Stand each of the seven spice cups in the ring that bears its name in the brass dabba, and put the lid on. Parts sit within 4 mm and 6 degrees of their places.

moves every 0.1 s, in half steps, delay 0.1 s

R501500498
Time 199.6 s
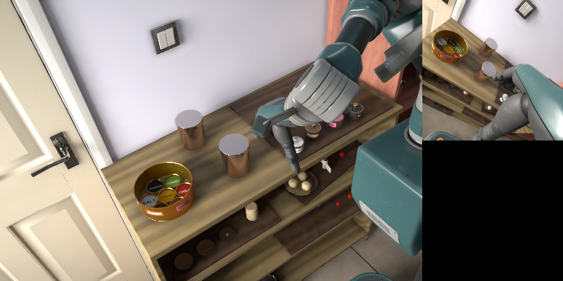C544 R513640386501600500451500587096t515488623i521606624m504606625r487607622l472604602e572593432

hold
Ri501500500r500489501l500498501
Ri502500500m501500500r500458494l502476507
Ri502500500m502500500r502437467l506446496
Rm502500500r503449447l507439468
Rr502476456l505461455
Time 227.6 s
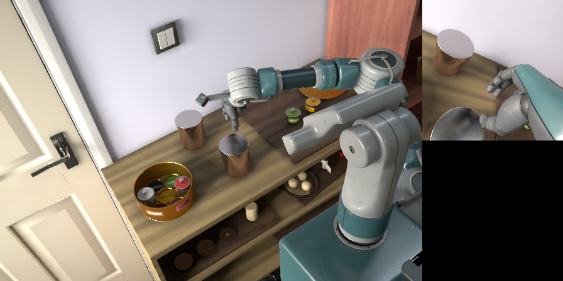C544 R492690466499600500479500598038t515520624i524574625m507573626r490540566l479539560e581648445

R593498556500520500500
R595498556500520500500
R593500556501518498500
R593502556501518498500
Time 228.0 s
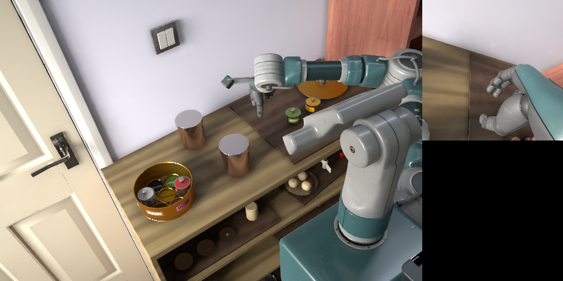C544 R512690478499600500493500600038t515520624i524574625m507573626r490540566l479539560e597650443

R590508554500516500500
R579528549500514500500
R564548538501510498500
R544552524501506498500
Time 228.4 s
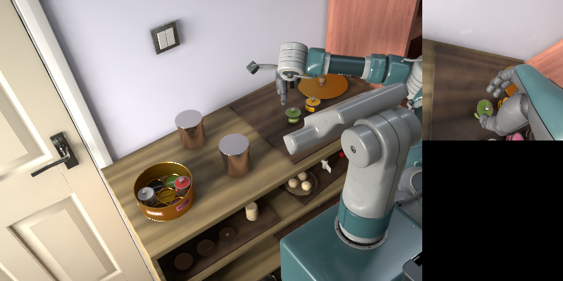C544 R531692490499600499505501600038t515520624i524574625m507573626r490540566l479539560e609653439

R528542515
R513522506
hold
R499498497
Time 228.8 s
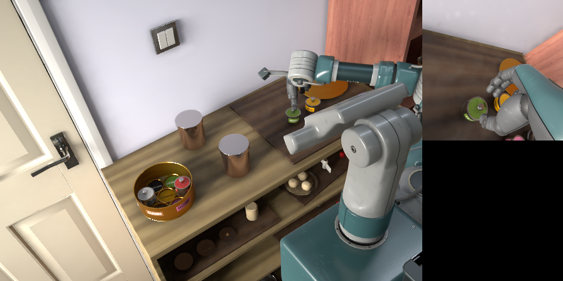C544 R538701494500600499508501600038t515520624i524574625m507573626r490540566l479539560e613656437

hold
R499500497t500503500i500497500m500496500
R497510497t500505500i500495500m500494500
R496520494t500505500i500495500m500494500
R494526493t500505500i500495500m500494500
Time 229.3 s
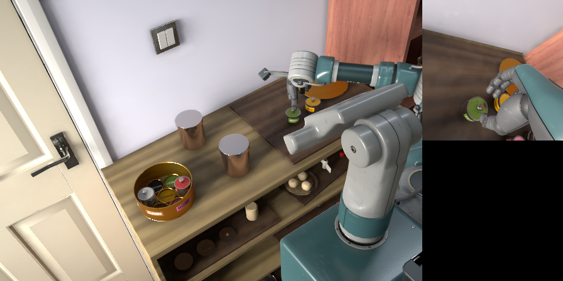C544 R538702494500600500508500600033t515523624i524571625m507570626r490540566l479539560e613656437

R496526494t500504500i500495500m500494500
R497520497t500504500i500495500m500494500
R499514497t500505500i500495500m500494500
R499508497t500505500i500495500m500494500
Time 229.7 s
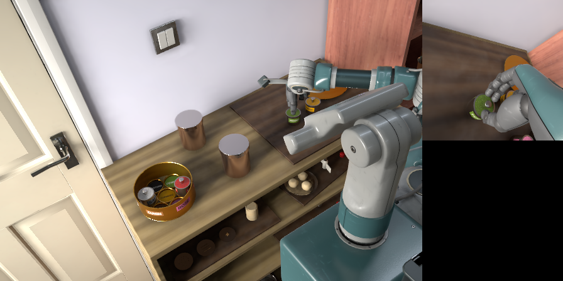C544 R537707493500600500508500600021t515528625i524565626m507562626r490540566l479539560e613658437

Rt500505500i500495500m500494500
Rt500505500i500494500m500494500
Rt500503500i500494500m500498499
Rt500500499i500494500
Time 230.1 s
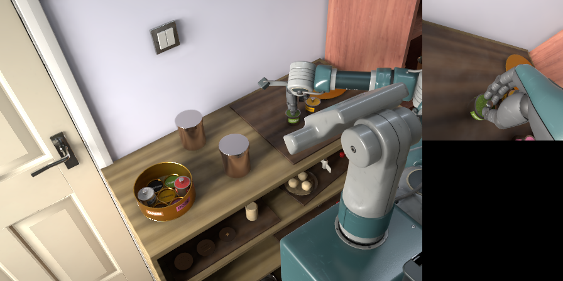C544 R537709493500600500508500600010t515533625i524559626m507556626r490540566l479539560e613659437

Ri500494500
Rt500506499i500498499m499496499r500501499
Rt500510498m499495499r500500497l500500498
hold
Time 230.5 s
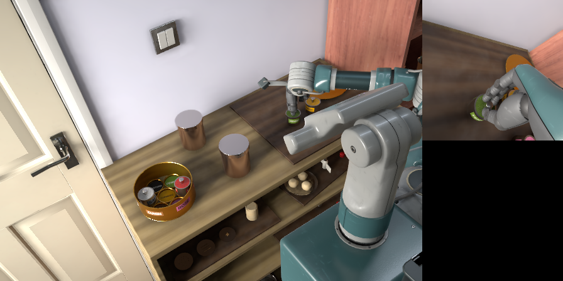C544 R537709493500600500508500600008t515532624i524553626m507556625r490540566l479539560e613658437

Rt501507498i499499499r500500497l500500497
R501494498i499497499r500500497
R501476498r500501498l500501498
R499452497
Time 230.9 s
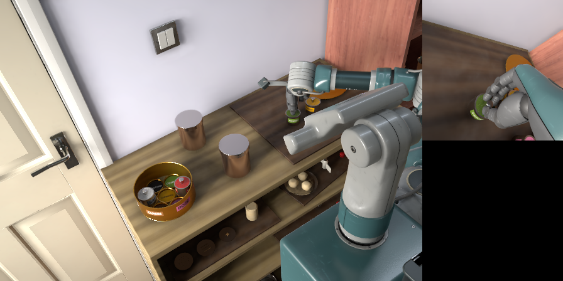C544 R537709493500600500508500600006t516534625i524555626m506555626r490540562l479539557e613658437

R499422497e501468498
R495400496t499507498r499501498l500500499e496464500
R483394488500494500500l500500498e488466503
R465408480500490500500t499508498m500495498l500501498e477468507
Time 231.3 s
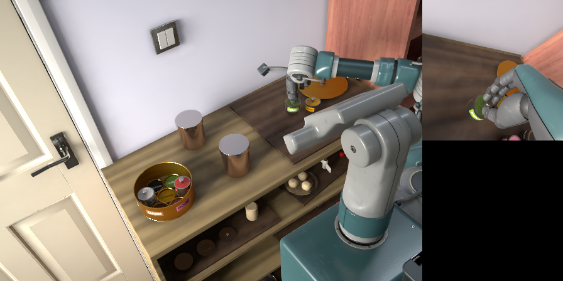C544 R537694493500600500508500600006t516534624i524555626m506555626r490541561l479540555e613653437

R441434466500486500500r500501498
R418458454500482500500i499496499l501501499
R404482445500480500500
R399492443500478500500
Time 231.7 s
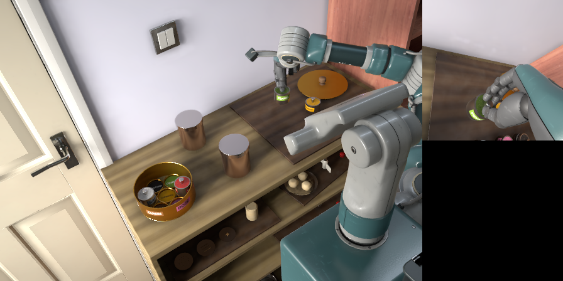C544 R526680487500600500498500600006t516534625i524555626m506555626r490542559l478541553e605647440

R399498441500476500500
R399498441500476500500
R399500441500476500500
R399500443500474500500
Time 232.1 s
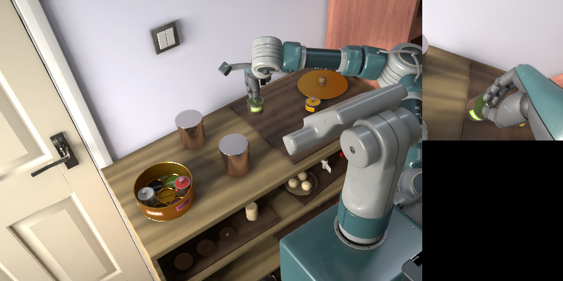C544 R505679476500600500482500598006t516534625i524555626m506555626r490542558l479541553e591645443

R399498443502472501500
R399498443501474503500
R399498443499474502500
R399498443500474500500
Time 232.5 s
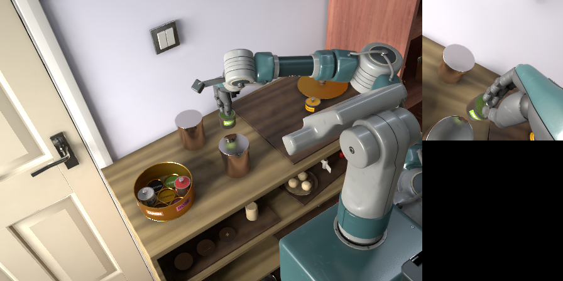C544 R484679465500600500463500593006t516534625i524555626m506555626r490542558l479541553e575644445

R399498443500476500500
R399498441502478501500
R401500442501480503500
R404508445499480502500
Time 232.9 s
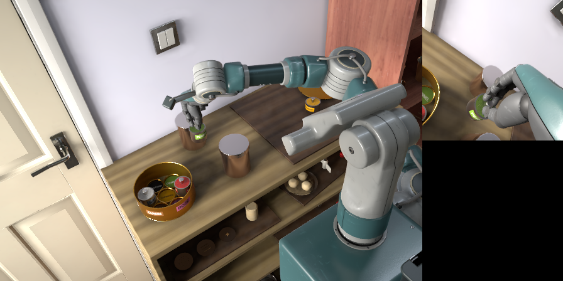C544 R463679453501600500448500585006t516534625i524555626m506555626r490542558l479541553e557643443

R416530453500484500500
R432550460500488500500t498508498m500495497l500500499
R453554472
R471544482501496503500
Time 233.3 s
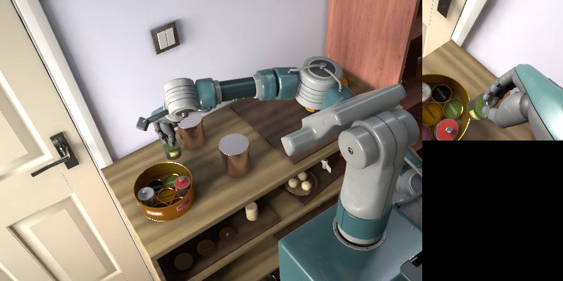C544 R445685444501600500438501578006t516534625i524555626m506555626r490542558l479541553e542646438

R487526490
R496508494
hold
hold
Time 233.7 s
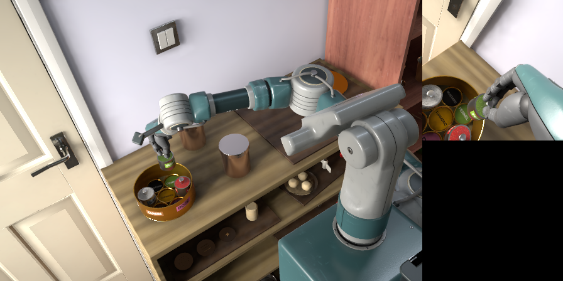C544 R441691442500600500437500577006t515534625i524554626m506555626r490542558l478541552e539649437

R499518497
R500540496
R500560496
R500564496
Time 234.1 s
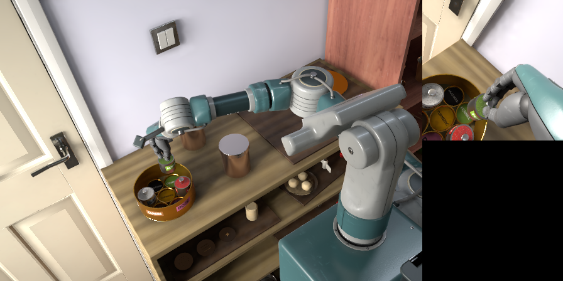C544 R441695441500600500436500577006t515534625i524554626m506555626r490542558l478541552e539651438

R500554496
R502538496
R501524498
R501520498
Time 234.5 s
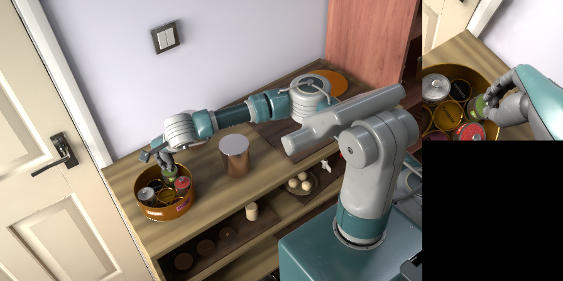C544 R441707441500600500437500577006t515534625i524554626m506555626r490542558l478541552e539656438

R499512497
hold
Rt500508497i499497498m500496498
hold
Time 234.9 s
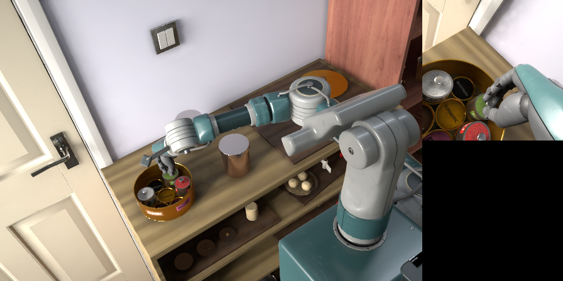C544 R441709441499600500436500577006t515534625i524554626m506555626r490542558l478541552e539658438

Rt500506498i499498499m500497499
Rt500502500i500499500m500499500
R501498498t500500501i500500501m500501500
R501496498t500499500i500501500m500502500
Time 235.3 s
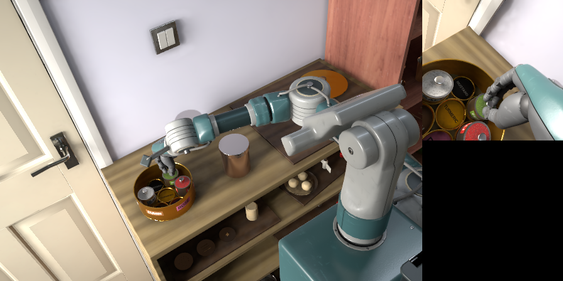C544 R441710441500600500436500577007t515533625i524555625m507555626r490542558l478541552e539658438

R501496498t500498500i500502500m500502500
R501494498t500498500i500503500m500503500
R499488497t500495500i500508500m500508500r500500501l500499501
R499470497t500491499i500512500m500514499r500498503l500500503
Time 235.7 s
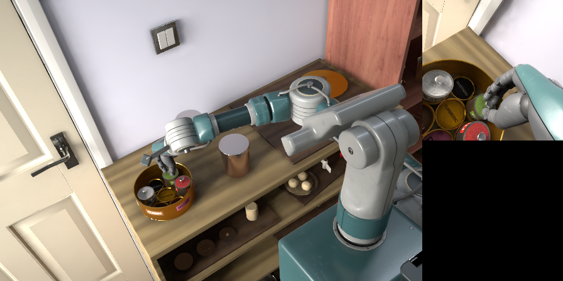C544 R441709441500600500437500577011t515531625i524557626m507557626r490542558l478541552e539657438

R499452497t500488499i500515499m499515499r500497504l500500503
R501432498t500493500i500511500m499510500r500498504l500500503
R506424501500502500500t500497500m500504500r500500502l500499502
R528436506501506498500r500500502l500500502
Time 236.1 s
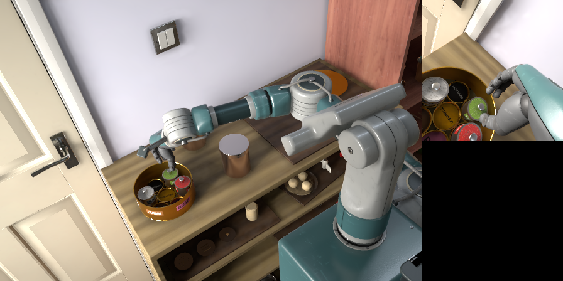C544 R441700441499600500437500577037t515520624i524572625m506573625r490539562l478541555e539653438

R553456513501508498500r500500502l500500502
R581476524500514500500r500500502
R603490529500518500500r500501502l501498502
R611498531498520499500
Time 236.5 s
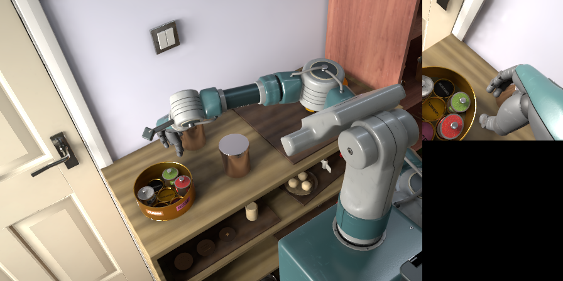C544 R451690444500600500442499581038t515520625i524574626m507573625r490539564l478541558e548647441

R609500532498522499500l501499501
R609500532500526500500
R609500532501526498500
R609500532499528497500
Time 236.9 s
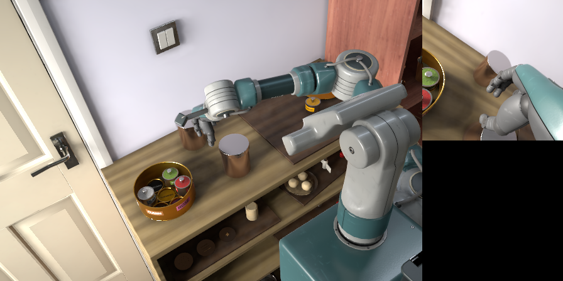C544 R474690451499600500455499590038t515520625i524574626m507573625r490540566l479539559e568647445

R609500532499528497500
R609498532500528500500
R609498532500528500500
R609498532501528498500
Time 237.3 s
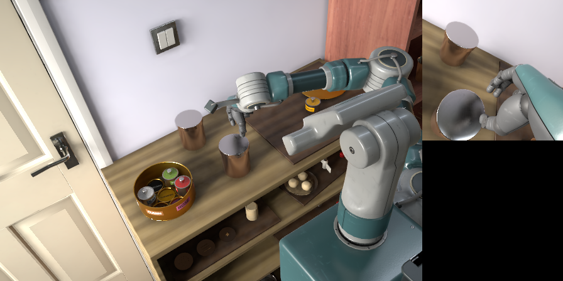C544 R497690458499600500474500597038t515520625i524574626m507573625r490540566l479539559e587648445

R609500532501528498500
R609500532501526498500
R609500532498526499500
R607500531498524499500
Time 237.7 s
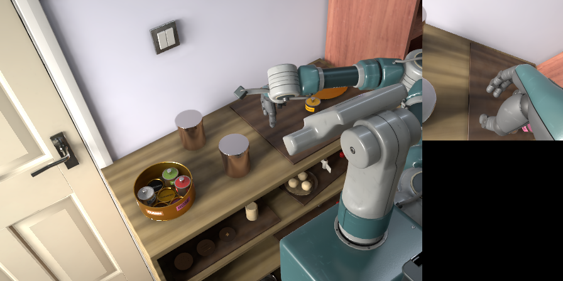C544 R520690466499600500494500600038t515520625i524574626m507573625r490540566l479539559e605650440

R605506530501520498500
R594528525501516498500
R578548522501514498500
R554552516500510500500
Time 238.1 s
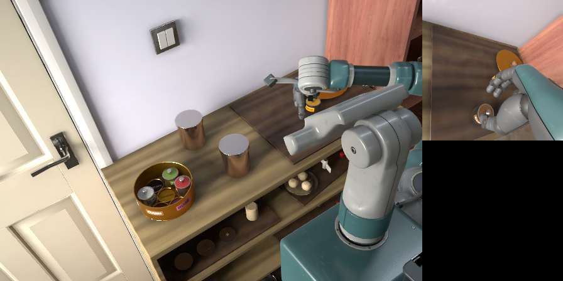C544 R542692472500600500509500600038t515520625i524574626m507573625r490540566l479539559e621653432

R533544509
R514524502
R503508497501500498500
hold
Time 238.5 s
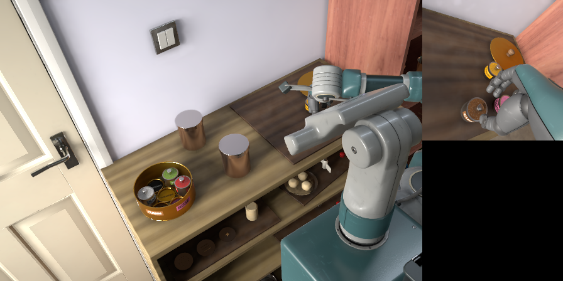C544 R550701475499600500513500599038t515520625i524574626m507573625r490540566l479539559e628657428

hold
R497510497t500503500i500497500m500498500
R494520493t500505500i500494500m500495500
R494526493t500505500
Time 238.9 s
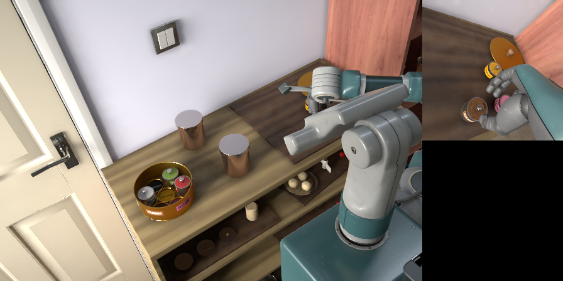C544 R550702475500600500513500599037t515521625i524573626m507573625r490540566l479539559e627657428

R496524494t500505500i500494500m500495500
R500522496t500505500i500494500m500495500
R499516497t500504500i500494500m500495500
R499508497t500505500i500494500m500495500
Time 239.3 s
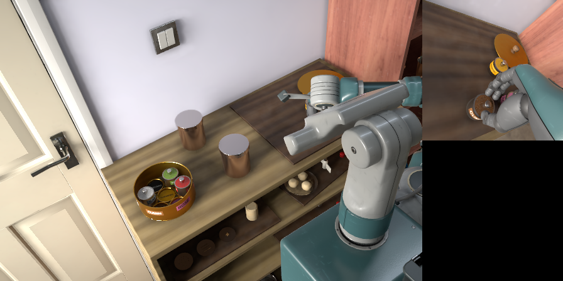C544 R550708474500600500513500599024t515527625i524565626m507567625r490540566l479539559e627658429

Rt500504500i500494500m500495500
Rt500504500i500494500m500495500
Rt500505500i500494500m500495500
Rt500505500i500494500m500495500
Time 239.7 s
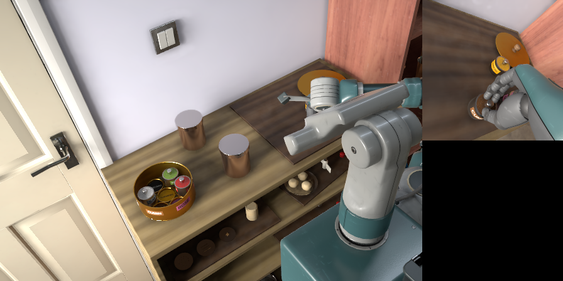C544 R550709474500600500513500599012t515532625i524558626m507560625r490540566l479539559e627659429

Rt500505500i500494499m500495500
Rt500503499i499497499m500499499
Rt501508497i499496498m499498498r500500498l500500498
Ri499497498r500500497
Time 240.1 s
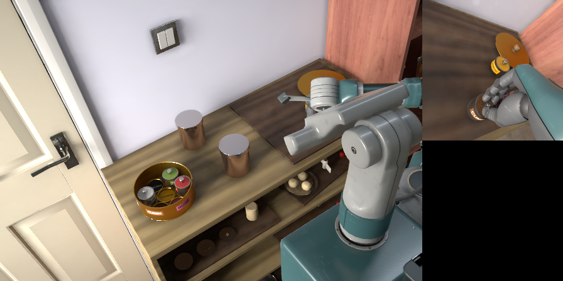C544 R550709474500600500513500599007t515534625i525554626m507557626r490540566l479539559e627659429

Rt501509497i499495498m500495498l501500497
R501494498r500500497
R501476498r500500497l501501498
R499452497l500500498e503484497
